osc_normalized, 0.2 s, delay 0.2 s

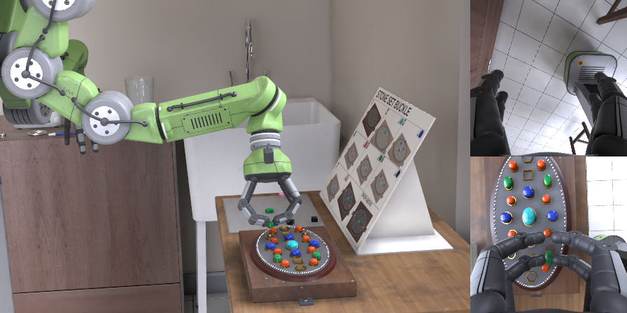R 363 -472 69, -18 -38 -91, -90 44 0, 7, tips 18 -12 131, 18 11 131, -18 12 131, -18 -12 131. L 277 426 87, 0 0 -100, 0 -100 0, 126, tips 18 74 147, 18 -74 147, -18 -74 147, -18 74 147. Base. Camera -367 -1688 541, 46 86 -23, 87 -48 -4

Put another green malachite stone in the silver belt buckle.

[-0.002, 0.000, -0.001, 0.000, 0.000, 0.000, 0.89, 0.000, 0.000, 0.000, 0.000, 0.000, 0.000, 0.000, 0.000, 0.000, 0.000, 0.000, 0.000, 0.000, 0.000, 0.000, 0.000, 0.000, 0.000, -1.00, 0.000, 0.000, 0.000, 0.000, 0.000, 0.000, 0.000, 0.000, 0.000, 0.000, 0.000, 0.000, 0.000, 0.000, 0.000]
